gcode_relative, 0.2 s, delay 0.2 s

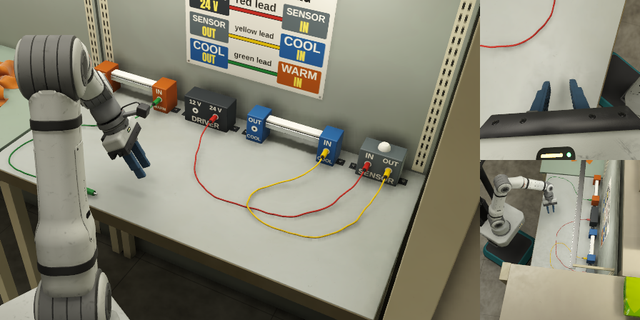R 375 302 79, 28 -33 -90, -71 -70 3, 32. Camera -120 -626 917, 52 60 -61, 77 -63 4

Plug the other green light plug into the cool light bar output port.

G91 G1 X-35.6 Y27.2 Z0.4 A0.7 B-0.6 C-5.7 S32.3
